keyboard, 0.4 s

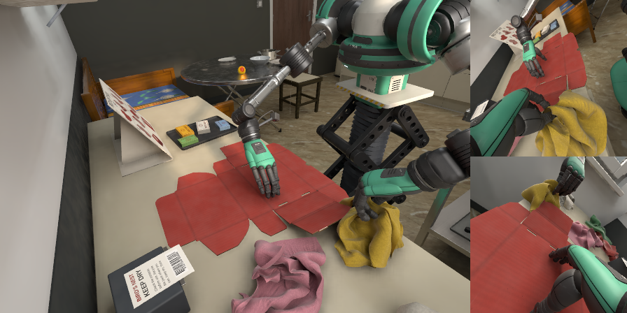R 57 482 594, 1 100 -4, 40 -4 -92, 96, tips 16 -13 123, 21 106 124, 5 104 126, -13 107 122, -28 104 102. L 271 413 384, -1 100 0, 77 1 -64, 0, tips 22 -56 122, 21 -71 126, 4 -41 121, -12 -52 122, -28 -55 109. Base. Camera 1298, -4 54 84, 100 8 0

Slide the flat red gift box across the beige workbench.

R> thumb -1 1 -1 middle -1 2 -1 L> d9 f2 s5
